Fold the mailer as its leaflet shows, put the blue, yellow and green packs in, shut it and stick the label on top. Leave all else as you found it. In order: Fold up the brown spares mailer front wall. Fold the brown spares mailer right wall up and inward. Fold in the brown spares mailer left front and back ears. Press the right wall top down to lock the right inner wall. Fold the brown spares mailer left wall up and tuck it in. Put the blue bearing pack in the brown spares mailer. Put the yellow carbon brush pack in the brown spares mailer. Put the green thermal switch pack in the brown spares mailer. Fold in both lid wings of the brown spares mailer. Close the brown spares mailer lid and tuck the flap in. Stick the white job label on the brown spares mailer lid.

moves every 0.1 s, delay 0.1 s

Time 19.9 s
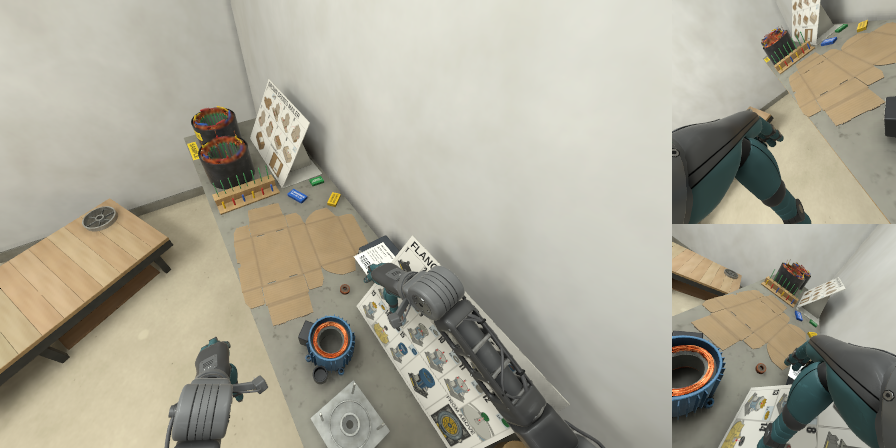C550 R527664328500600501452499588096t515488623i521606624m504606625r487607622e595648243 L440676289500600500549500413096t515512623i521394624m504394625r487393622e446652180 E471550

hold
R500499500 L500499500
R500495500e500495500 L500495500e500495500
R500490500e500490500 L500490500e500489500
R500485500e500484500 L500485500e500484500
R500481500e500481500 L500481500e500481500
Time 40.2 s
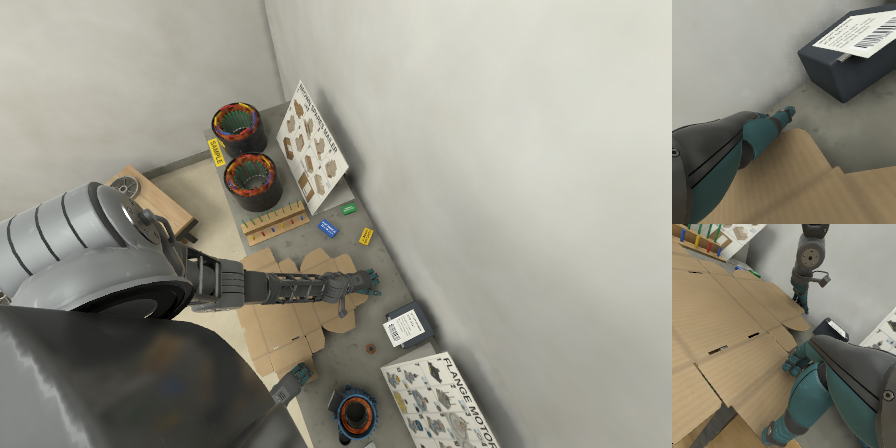C569 R469758218513598512571482568080t514499624i521594625m504594625r488595622e484640165 L525762291500600500409500460000t565404580i523419605m504415612r487422606e443646273 E555569

L499500500
Rt503501500 L491500497
L482500493
Rm500501501 L479497492
Rt504501501 L485493494
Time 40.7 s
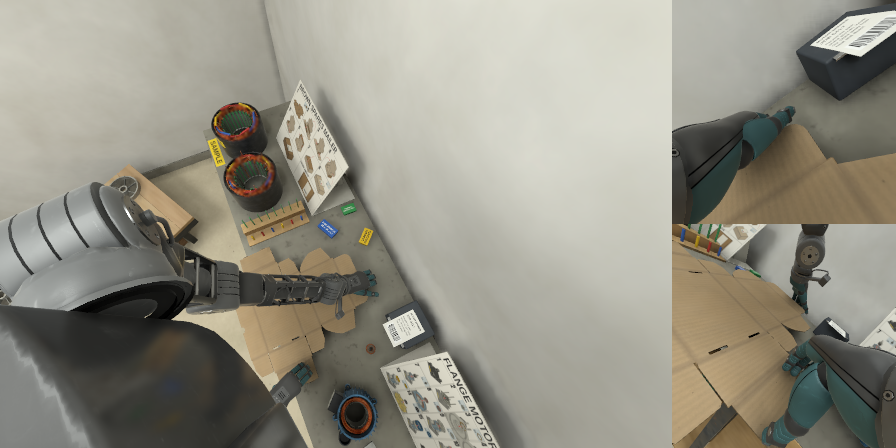C569 R469758218513598512571482568080t514499624i521594625m504594625r488595622e484640164 L521762290500600500409500459000t565404580i523419605m504415612r487422606e440646272 E555569

Rt504500501 L492489497499500500500
R502502500 L496486499499500501500
R507500502497500502500 L497482500499500502500
R512498505494500506500e514503473 L496479498499500503500
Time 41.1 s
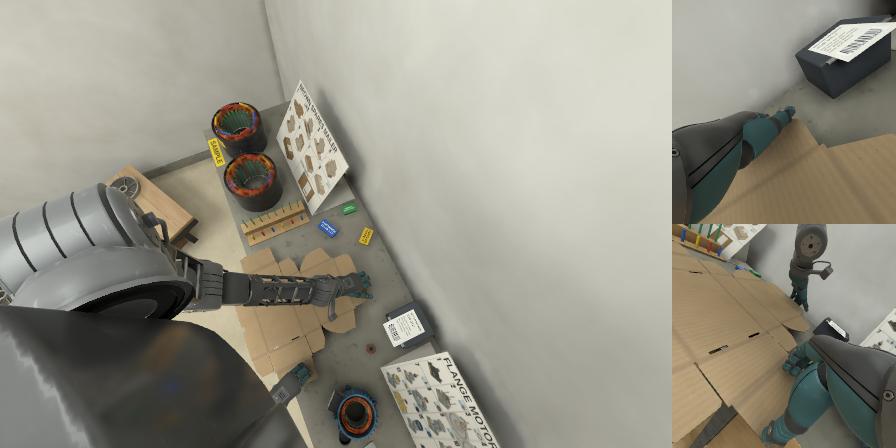C569 R469758218513598512571482568080t514499625i521594625m504594625r488595622e484640164 L517757288499600500409499459000t565404580i523419605m504415612r487422606e431645273 E555569

R514499506492500509500t503501500e515503475 L492470497498500505500
R510503507492500509500t499500500e510502487 L488458495497500506500
R505506505495500506500t498500500e504501499 L480451492497500506500
R503507502 L475450489498500504500
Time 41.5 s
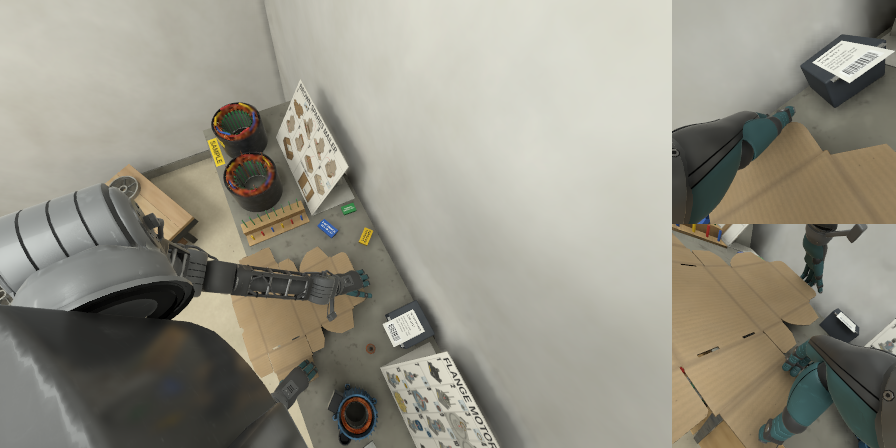C569 R473758220502600502572497569079t518500625i521594625m504593626r488595622e488641156 L513745287493600497409492459000t565404580i523419605m504415612r487422606e421642281 E555569

R502506499t498500500 L470453486500500500500
Rm499504501 L465456485501500497500i501502499
Rm499505501 L460460483502500495500
R501505497499500501500 L457464482503501494500e451467493
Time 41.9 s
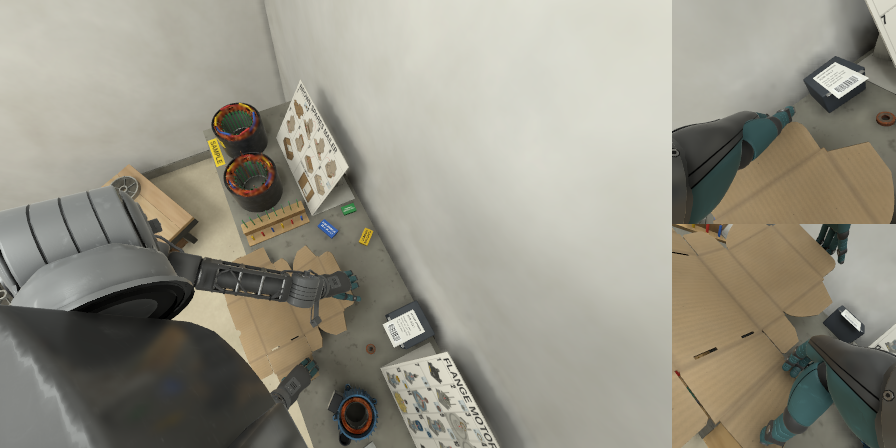C569 R473759221501600501572499569079t516499625i521594625m504591625r488595622e489641157 L501725281492600496409491460000t565404580i523419605m504415612r487422606e403634283 E555569

Rt499501499m499506501 L454470481503505495500
Rm499506501 L451474482502509495500
Rm499506501 L449480481501511497500
Rm499507501 L447485481501512499500i499502499
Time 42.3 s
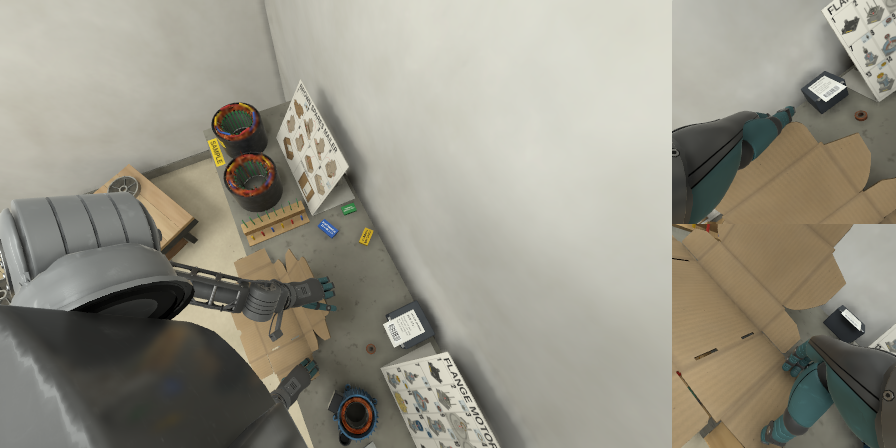C569 R473759221501600501572499569079t515500624i521594625m504593624r488595622e489641156 L483712273499600499406499466000t565404580i524419605m504415612r487422606e383618282 E555569

Rm500507502 L449490480499512501500
R502505498 L450494480496513504500e484464521
Rt500499501 L454497480494513506500i500501500e495471537
L456499481493514508500e506478551
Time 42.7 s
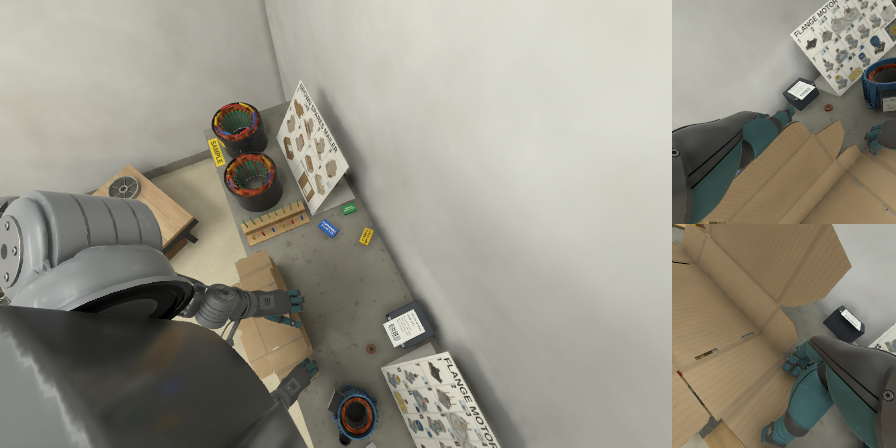C569 R473759221501600501572499570079t515500624i521594625m504594625r488595622e489641156 L462707265497600498402497483000t565404580i523420604m504415612r487422606e373601286 E555569

L458506482492513510500e517489555
Rm499508501 L461516486492512512500e522500548
L467529489493510512500e520512527
L475539491494508510500i500500501
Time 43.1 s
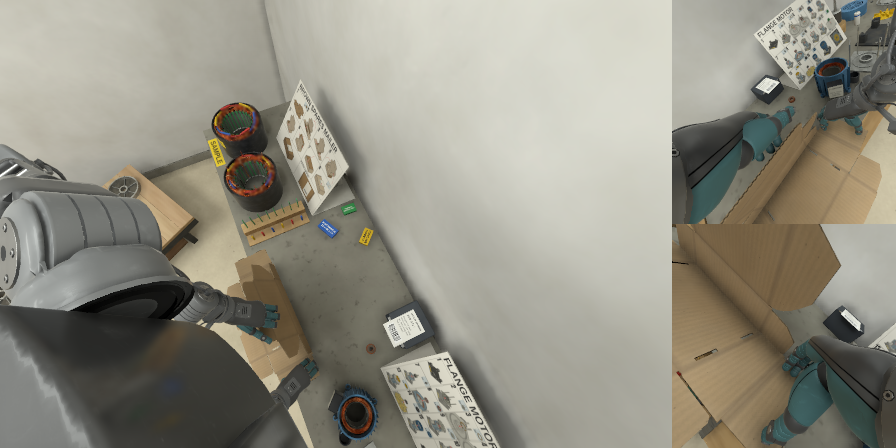C569 R473759221501600501572499569079t514499625i521594625m504593625r488595622e489641156 L443710258483598489401483502000t565404580i523420604m504415612r487422606e378596306 E555569

Rm499509501 L489546495496505505500
Rt501499499 L501548500498502502500
L511545504
Rm500509501 L518539507
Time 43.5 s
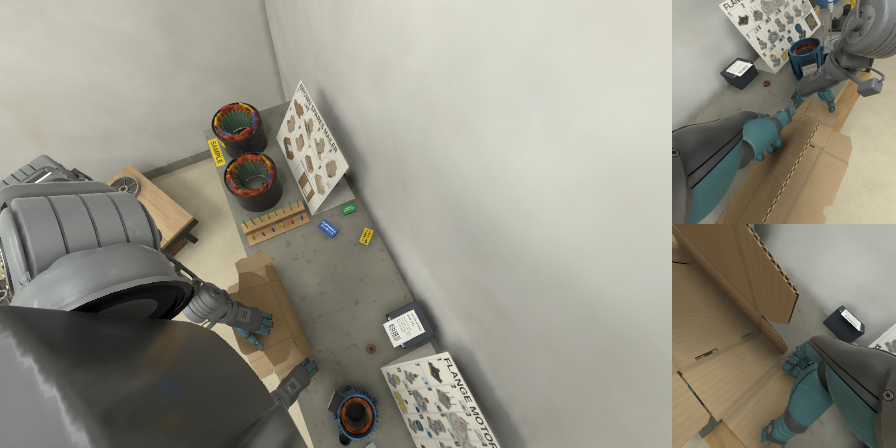C569 R473759221501600501572499569079t514500625i521594625m504593625r488595622e489641156 L437727256473595486404474511000t565404580i523420605m504415612r487422606e383607305 E555569

L521532509
L521527509i500499500
Rm499509502 L520523509
Rt500500501 L520522509
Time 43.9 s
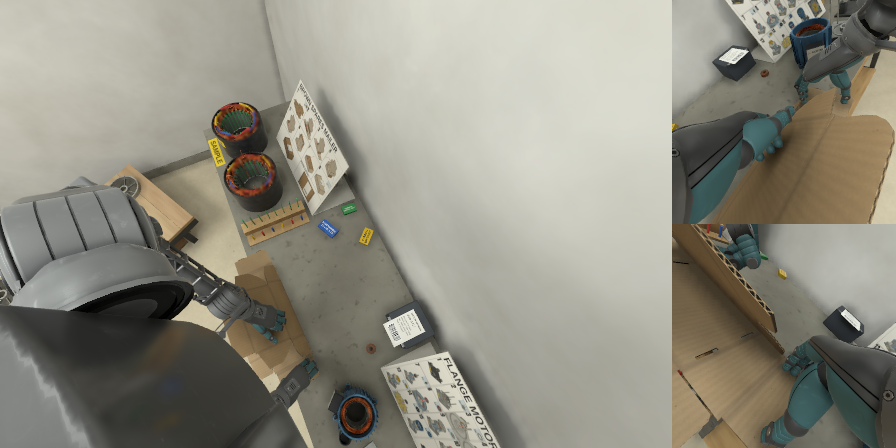C569 R473759221501600501572498569080t515499624i521594625m504594625r488595622e489641156 L444741259473595486404474510000t565404580i523420605m504416611r487422606e391618303 E555569

L516520507
L510518504m501500500
Rt500501500m499510501 L502516501
L497514499
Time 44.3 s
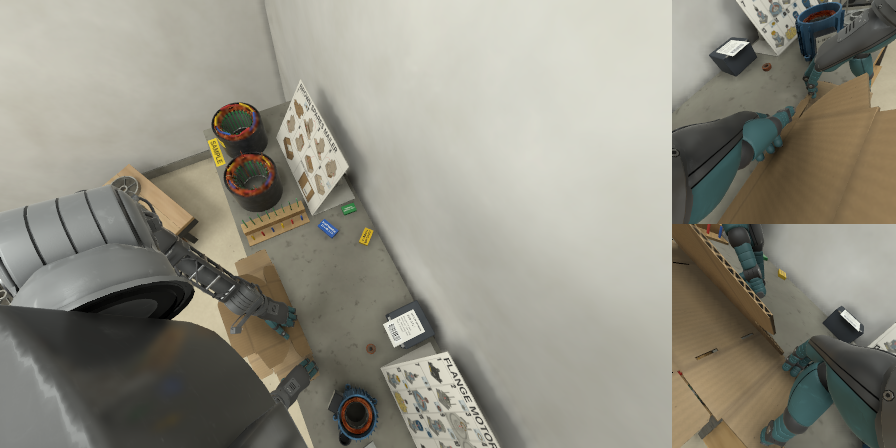C569 R472759221501600501572498569080t515499625i521594625m504594626r488595622e489641156 L451750262473595485404474510000t565404580i523420605m505416611r487422606e398624302 E555569

Rt500502500i500498500m500503500 L494514498
Rt500506501i500496501m500499500 L491515497
L488517496i500498502m499498503
Rt500505500i500499500 L486519496i500496504m499496505
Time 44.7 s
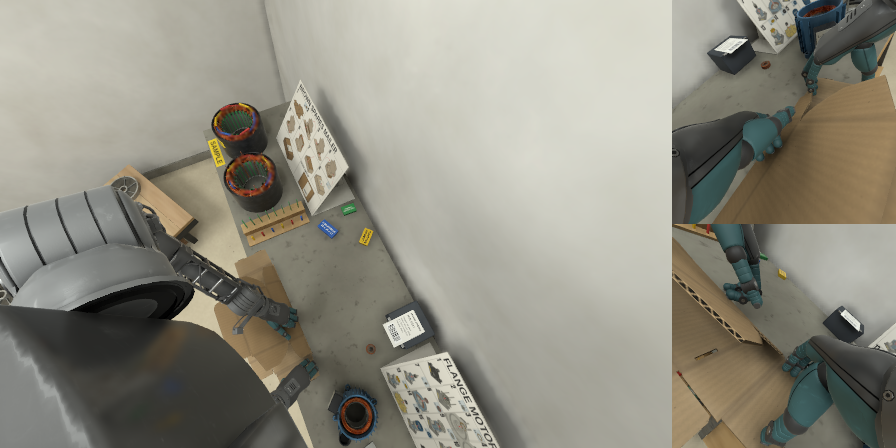C569 R473759221501600501572498569079t515498624i521592626m504592625r488595622e489641156 L451754261475596485403476510000t565404580i523422602m505419607r487422606e399627299 E555569

Rt500503500m500502500 L485517496i500496504m499494507
Rt500502500i500502500 Lm499492509
Li500493506m499491510
L485514497i500493507m499490511
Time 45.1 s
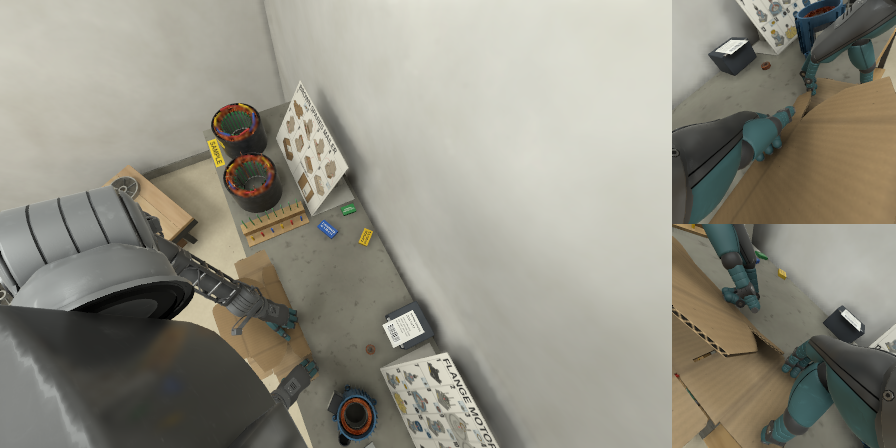C569 R473759221501600501572499569076t515500624i521591626m504591625r488595622e489641156 L451755261477596484403479510000t565404580i523424600m505421604r487422606e399628296 E555569

Rt500501500 Li500492507m499489512
Li500491508m499489512
Ri500502500 Li501490508m499488512
Li501488508m499488511
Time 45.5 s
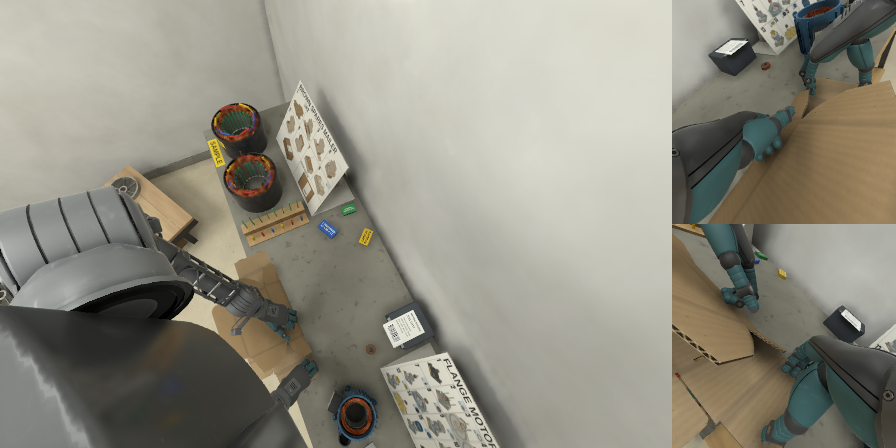C569 R473759221501600501572499569076t515500624i521591626m504592625r488595622e489641156 L451755261478596485403479510000t565404580i523423602m505420606r487422606e398627295 E555569

Li501487508
Li500487507m499488510
Lm499489509
Li500487506m499489509
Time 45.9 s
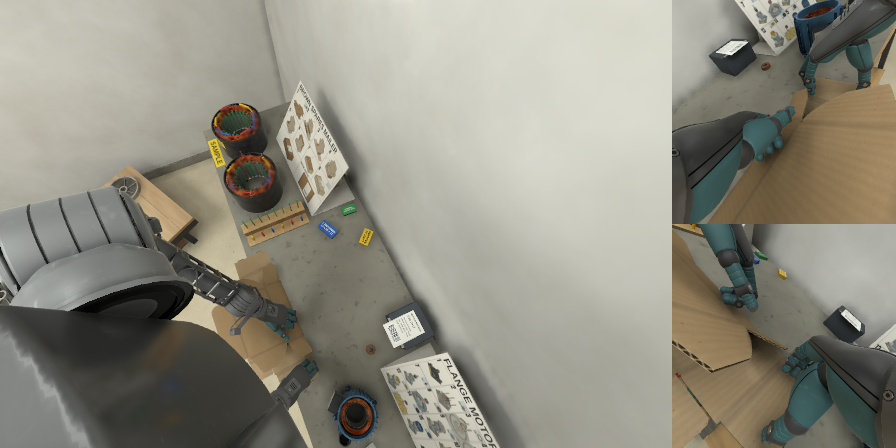C569 R473759221501600501572499569077t515500624i520591626m504592625r488595622e489641156 L450755261478596485403479510000t565404580i523422604m505418608r487422606e398627295 E555569

Li500486506
Rt501500500 Lm499489509
Li500486505
Ri501503499 L493510498i500485505
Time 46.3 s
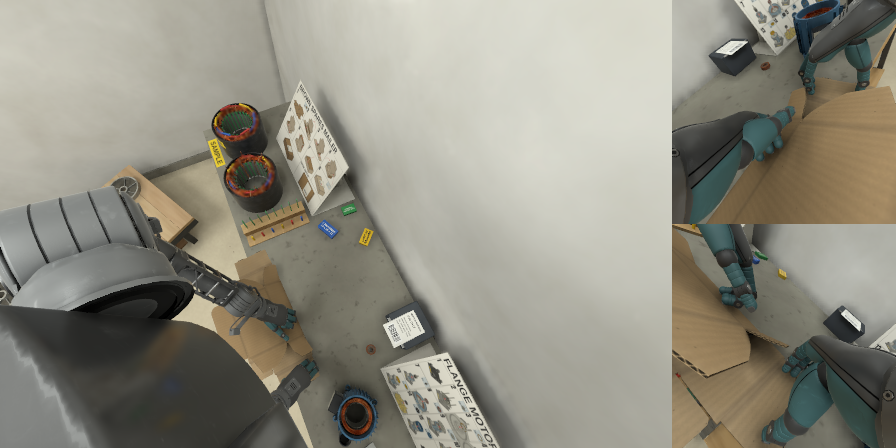C569 R473759221501600501572499569077t515500624i520591626m504592625r488595622e489641156 L450755261478596485403479510000t565404580i523422604m505418608r487422606e398627295 E555569

L497500500
Rm500502501 L499490501
L500480501i500504499
L494470497i500511496m499495503
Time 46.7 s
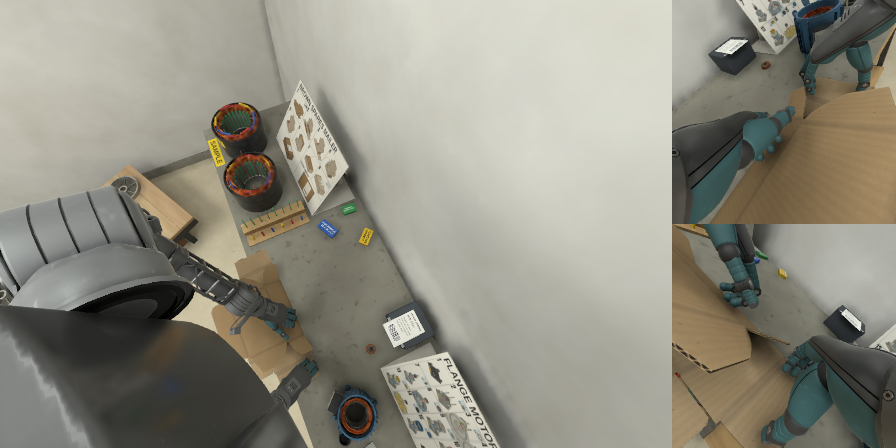C569 R473759221500600501572499569077t515500624i521592625m504593624r488595622e489641156 L450752261475596486403477510000t565404580i523407609m504411614r487422606e397626298 E555569

L481461491i500511496
L471455487i500507498m501504499
L471451487i500504498m501507496
L479448492i500503499
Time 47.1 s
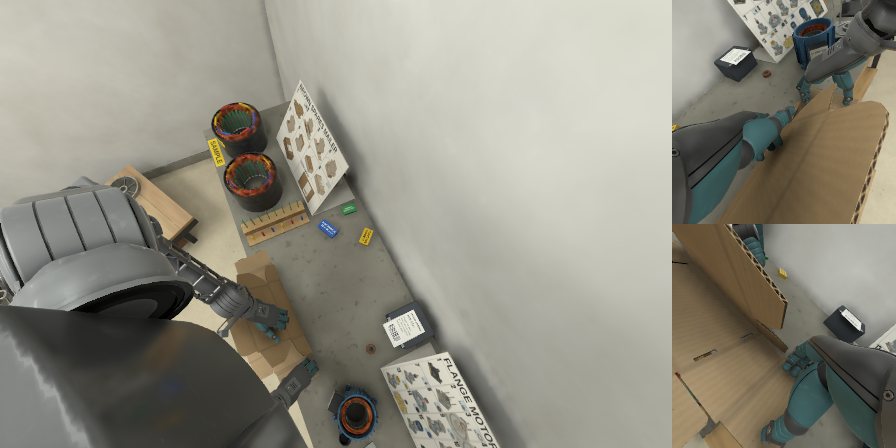C569 R473759221501600501572499570078t515500624i521594625m504593624r488595622e489641156 L444737259473595485404474510000t565404580i523418605m504407617r487422606e389615303 E555569

L491446497501499499500m501505496e484462518
L506449502503496496500
L519458506505492491500m500502498
L527469509507490488500e488486492
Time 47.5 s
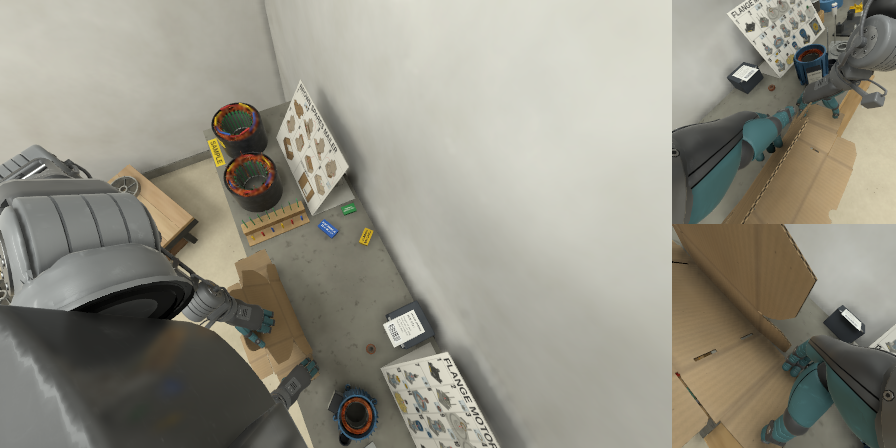C569 R473759221501600501572499570078t515500624i521594625m504592624r488595622e489641156 L440716257475596486403476508000t565404580i523421604m505415612r487422606e381600309 E555569

L532478511508490488500i500499500e496497495
L531486511507492491500e501505497
L525494509505495494500e502508496
L519498507503497496500
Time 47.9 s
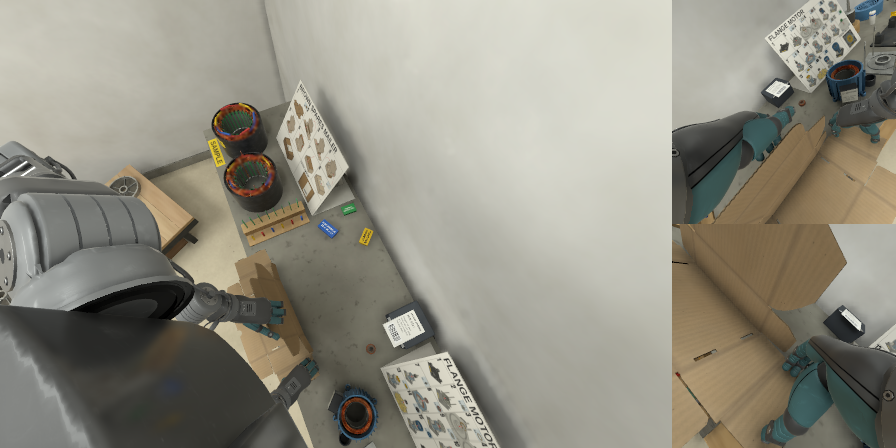C569 R473759221501600501572499570078t515500624i521594625m504593624r488595622e489641156 L452706261491599494401491493000t565404580i523420604m505416611r487422606e378598306 E555569

L517499507502497497500
L517499506502497498500
L517499506502498498500
L517499506502498498500
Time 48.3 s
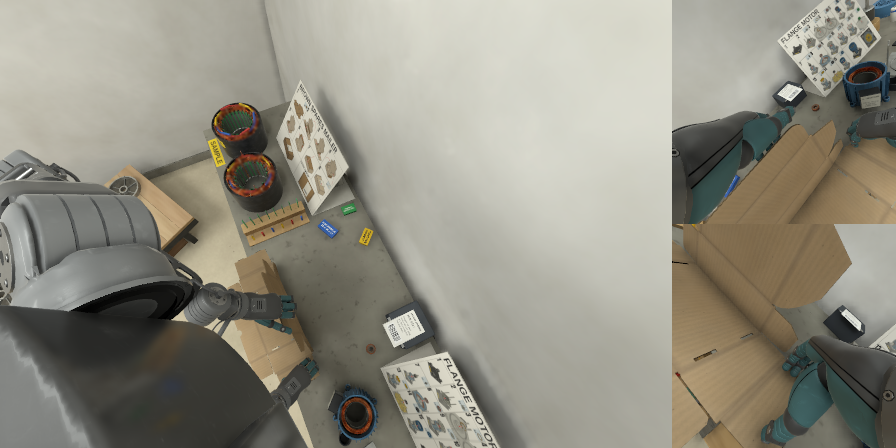C569 R473759221501600501572499569078t515500624i521594625m504593624r488595622e489641156 L460706264496600497401496488000t565404580i523420604m505416611r487422606e379601305 E555569

L516499506502497498500
L514490505502498498500
L509475504501499498500
L504465503
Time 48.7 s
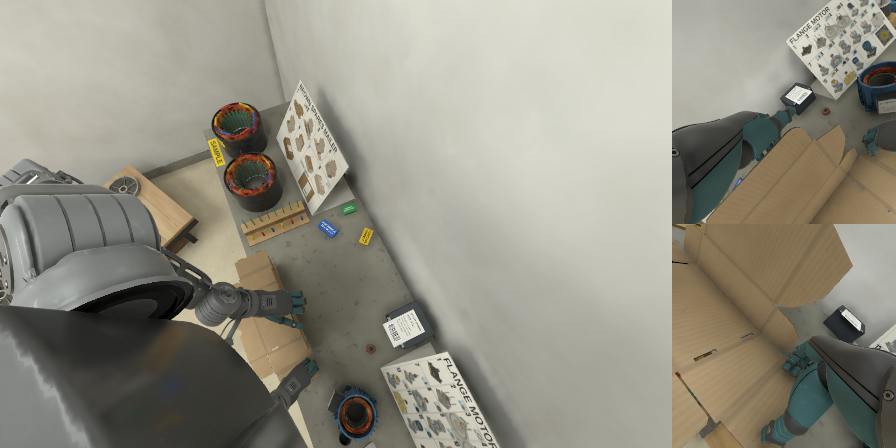C569 R473759221501600501572499569078t515500624i521594625m504593624r488595622e489641156 L466704266499600500401499485000t565404580i523420604m505416611r487422606e380603303 E555569

L500465501
L499474499
L499487499
hold
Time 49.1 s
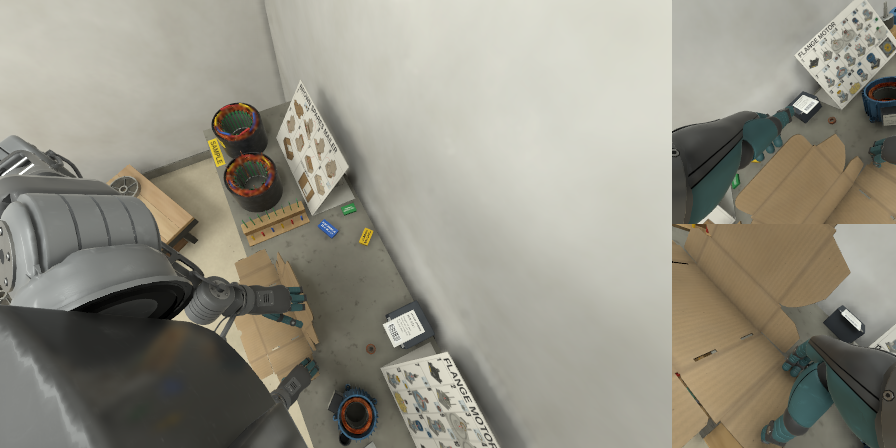C569 R473759221501600501572499569078t515500624i521594625m504593624r488595622e489641156 L467691266500600500401500485000t565404580i523420604m505416611r487422606e379596309 E555569

hold
hold
hold
L514500507500499500500
L528500515500498500500
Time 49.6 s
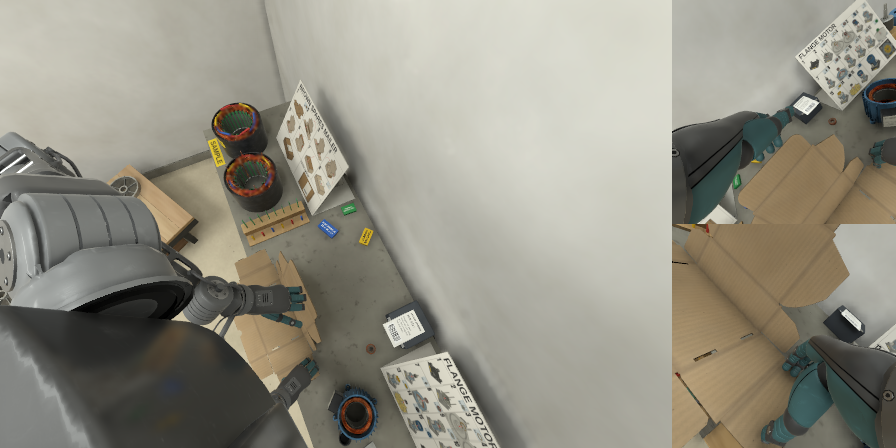C569 R473759221501600501572499569078t515500624i521594625m504593624r488595622e489641156 L467690266500600500401500485000t565404580i523420604m505416611r487422606e379596310 E555569

L541500522500497500500e516524505
L542503523500497500500e519527504
L535517519e518529496
L522534511500499500500e514529488
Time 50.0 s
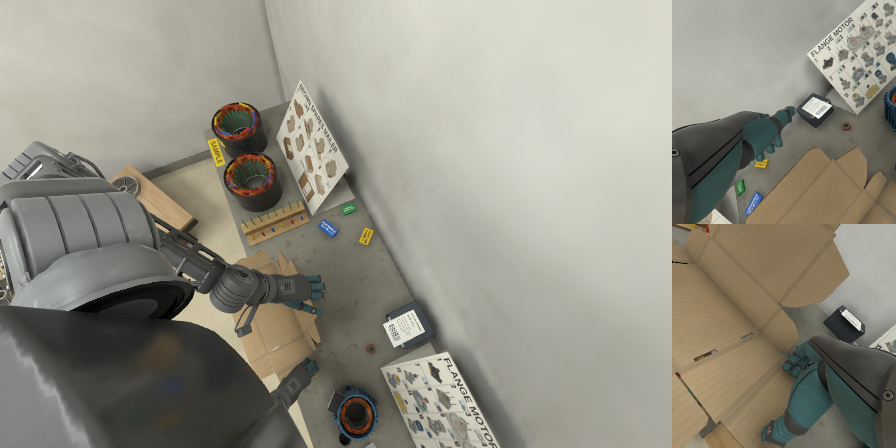C569 R473759221501600501572499570078t515500624i521594625m504592624r488595622e489641156 L481690274500600500402500481000t565404580i523420604m505416611r487422606e385604311 E555569

L506546502e508525481
L494546496e502518478
L483532491e495507481
L479515489e489497487
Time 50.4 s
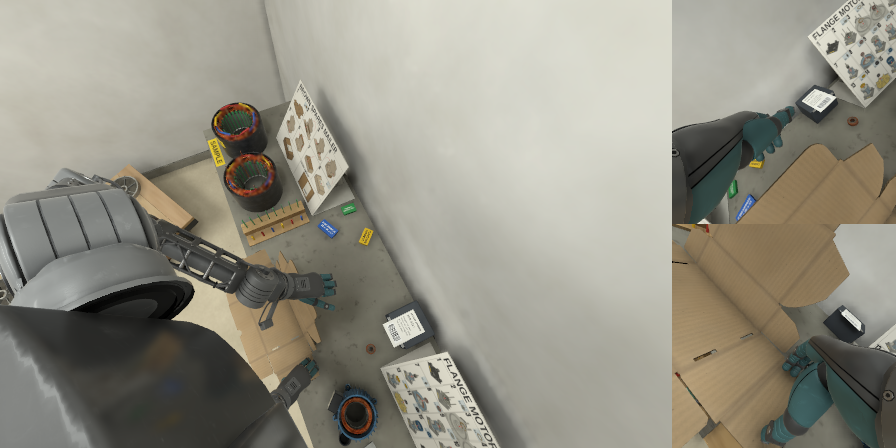C569 R473759221501600501572499569078t515500624i521594625m504592624r488595622e489641156 L486706276500600500402500480000t565404580i523420604m505416611r487422606e389614304 E555569

L477501489e486489492
L475495488e484485494
L468492484e481480492
L460492480e478475490
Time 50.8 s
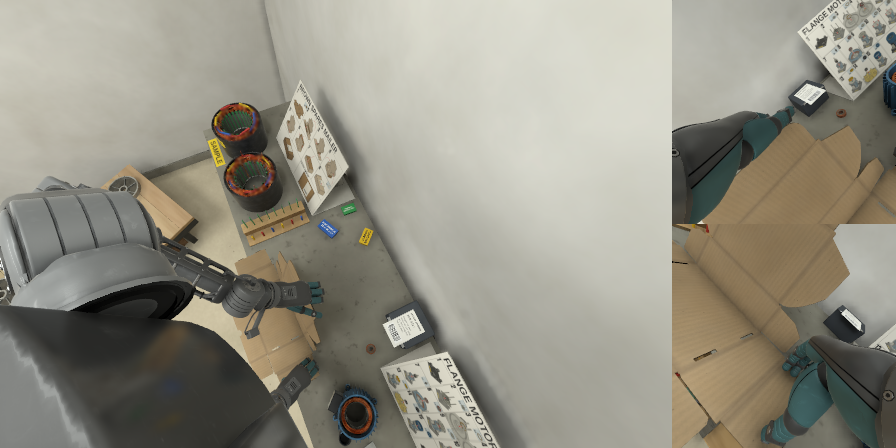C569 R473759221501600501572499570078t515500624i521594625m504592624r488595622e489641156 L476709272500600500402500481000t565404580i523420604m505416611r487422606e384611300 E555569

L454494478499501501500e480473494
L454496478497503503500e490475510
L456499479494507506500e504480531
L458503482492510510500e510485536
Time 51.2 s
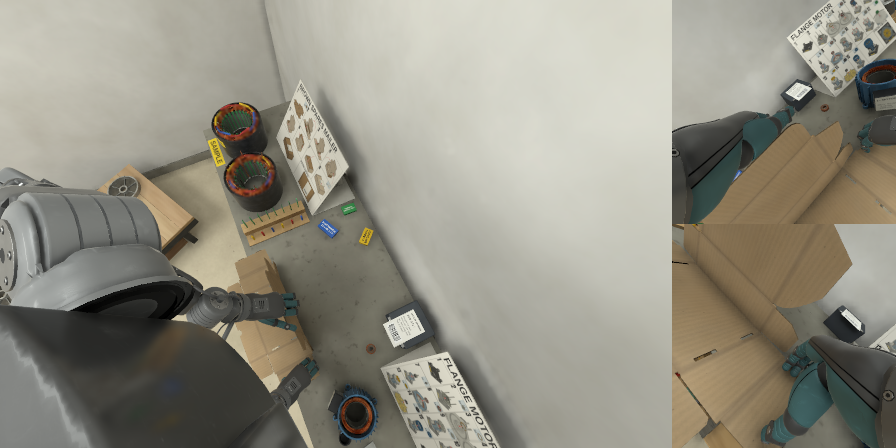C569 R473759221501600501572499570078t515500624i521594625m504593624r488595622e489641156 L459706263498600498402498482000t565404580i523420604m505416611r487422606e376601299 E555569

L460512485491511512500e510492527
L462520485490511512500
L470531488492510511500
L479541491494507508500i500500501
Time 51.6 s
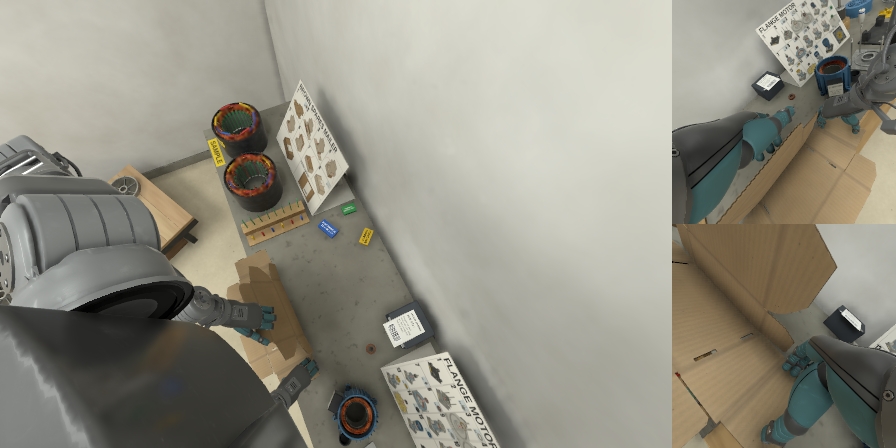C569 R473759221501600501572499569078t515500624i521594625m504592624r488595622e489641156 L441710256482598488402482498000t565404580i523420604m505416611r487422606e380597310 E555569

L493547496497504505500
L503548501
L513543506
L517536508
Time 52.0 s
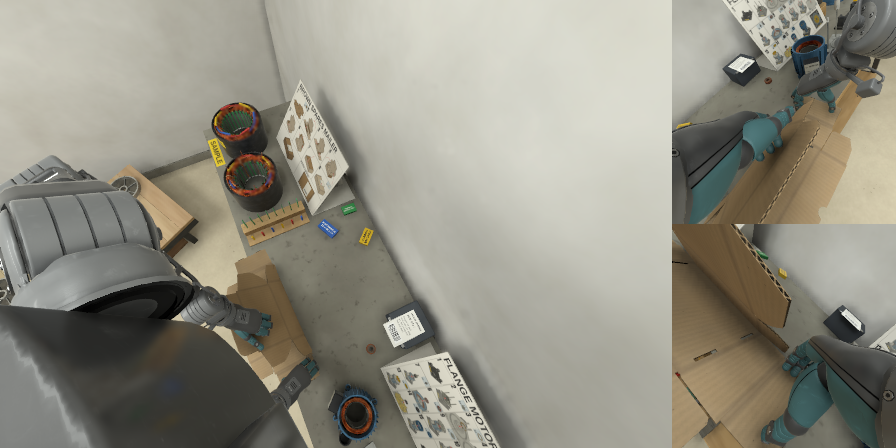C569 R473759221501600501572499569078t515500624i521594625m504592624r488595622e489641156 L436729254473595484404474506000t565404580i523420605m505416611r487422606e385608306 E555569

L520530510
L520526509
L519523509
L518522509
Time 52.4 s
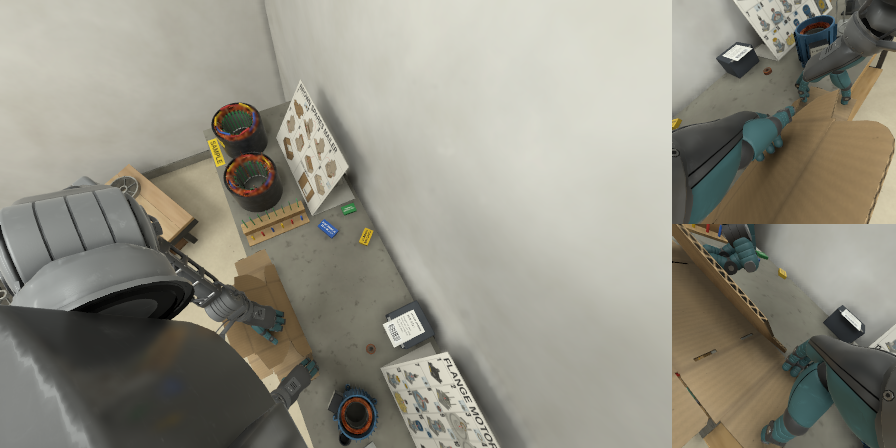C569 R473759221501600501572499569078t515500624i521594625m504593624r488595622e489641156 L444742258473595484404474506000t565404580i523420605m505416611r487422606e392618303 E555569

L513520506i500499500
L508518503
L501515501
L498514499
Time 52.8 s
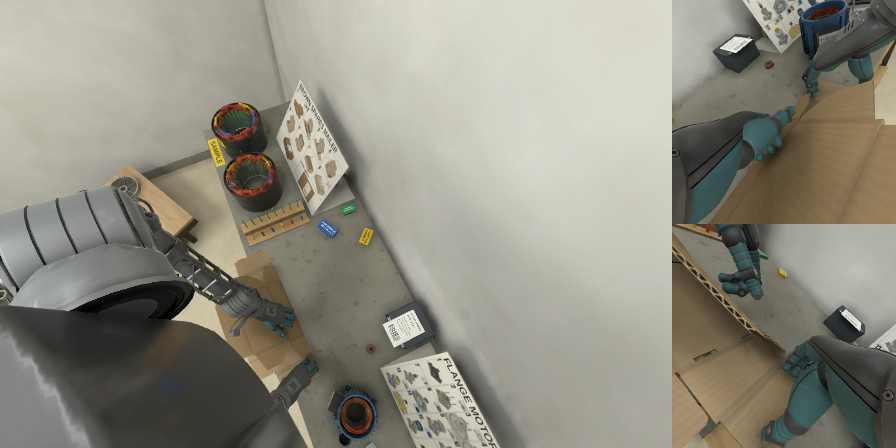C569 R473759221501600501572499569078t515500624i521594625m504592624r488595622e489641156 L449750261473595484404474506000t565404580i523419605m505416610r487422606e398624302 E555569

L494514497500500500500i500501500m500499502
L492516496
L489518496
L486521495i500498502m500494507
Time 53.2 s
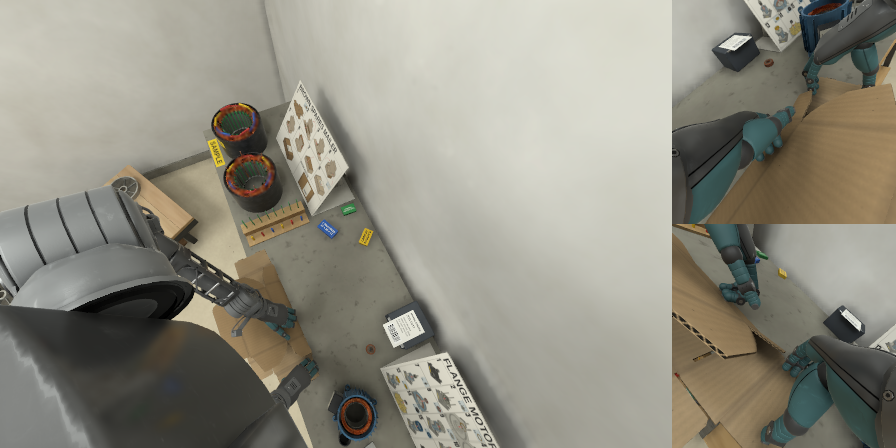C569 R473759221501600501572499569079t515499624i521594625m504592624r488595622e489641156 L450754261476596484403477506000t565404580i523422603m505420606r487422606e399627298 E555569

L484523495m500492509
L482525494i499494506m500489511
L482523495i499492507m500487512
R499500497500500500500 L499500497500500500500i499499505m500494511r500506499
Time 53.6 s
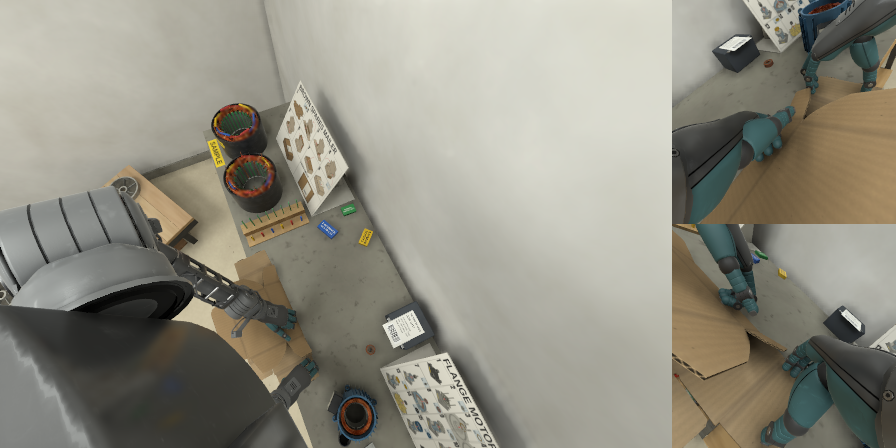C569 R473759221501600501572499569079t515499624i521594625m504591624r488595622e489641156 L451757260479596484402480506000t565404580i523426599m505424602r487424604e398628293 E555569

L499500497i499500505m500495512r500508498
Rt500501500
Li500503498r500502498
Li500503497m500495506
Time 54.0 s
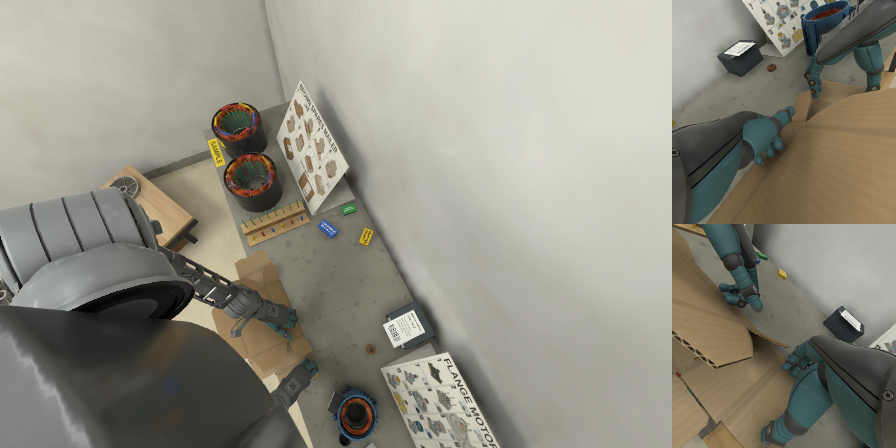C569 R473758221501600501572498569078t515500624i521594625m504593625r488595622e489641156 L452755260482597484402482505000t565404580i522425604m505425608r487431602e396627292 E555569

Rt500499500
Rm500502500 Lm500494506
hold
Rm500503500
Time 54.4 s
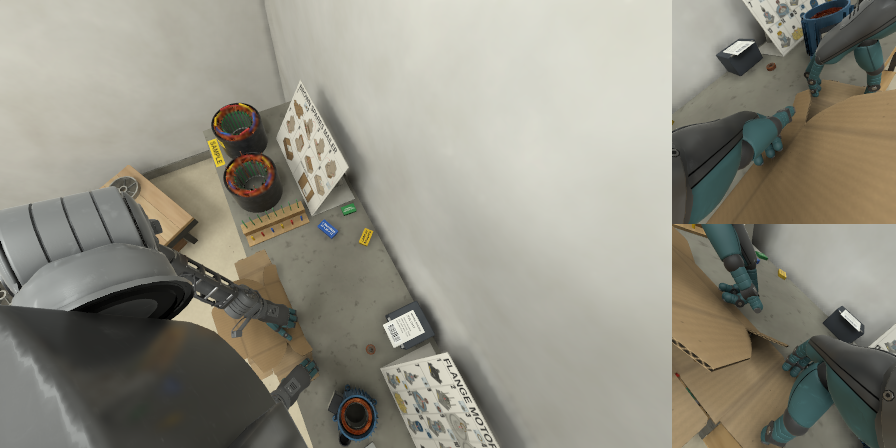C569 R473759221501600501572498570079t515499624i521594625m504593625r488595622e489641156 L452755260481597484402482505000t565404580i522428601m505425608r487431601e397628292 E555569

hold
Lm500494505
hold
hold
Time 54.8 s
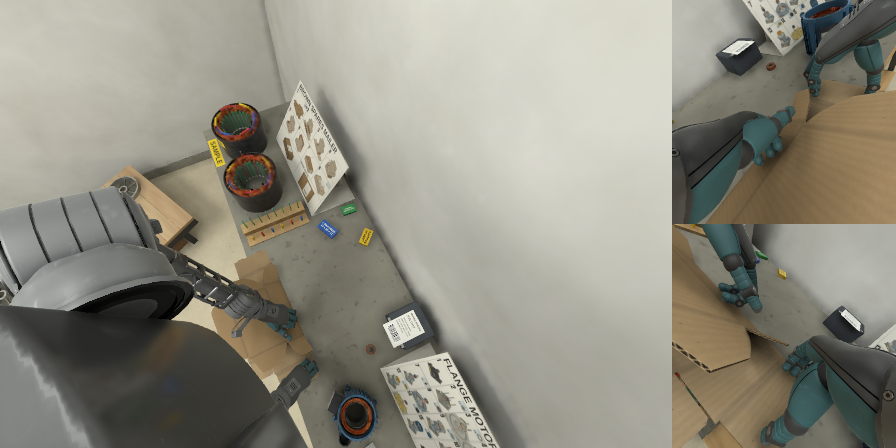C569 R473759221501600501572498569080t515499624i521594625m504594625r488595622e489641156 L452755260481597484402481505000t565404580i522428601m505425608r487431601e397628293 E555569

hold
Rm499502500
Lm500495505
hold
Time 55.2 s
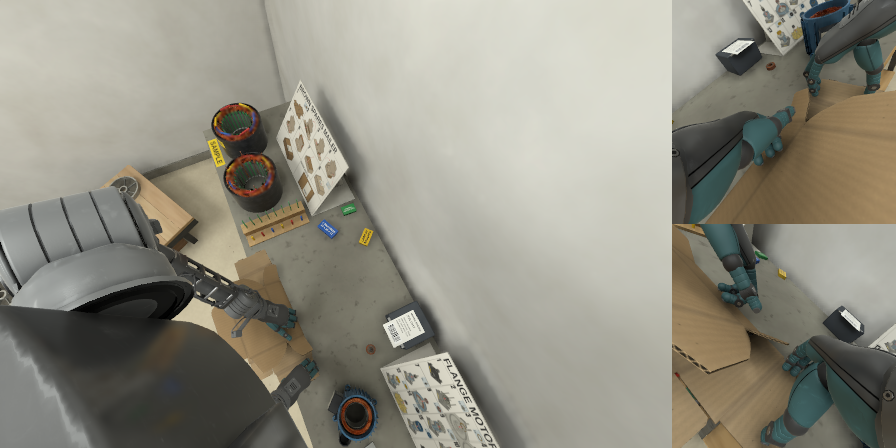C569 R473759221501600501572498569080t515499624i521594625m504594625r488595622e489641156 L452755260481597484402481505000t565404580i522428601m505425607r487431601e397628292 E555569

L500500499500500500500
Lm500495504
Rm500501501
Lm500497502
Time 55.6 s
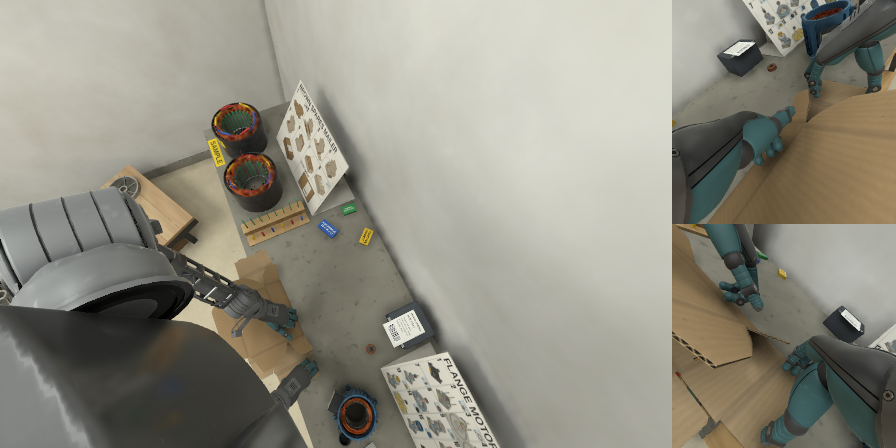C569 R473759221501600501572499569081t515499624i521594625m504596625r488595622e489641156 L452755260481597484402482505000t565404580i522428601m505423609r487431601e397627292 E555569

L500500499500500500500
Lm500499501
hold
Lm500501500
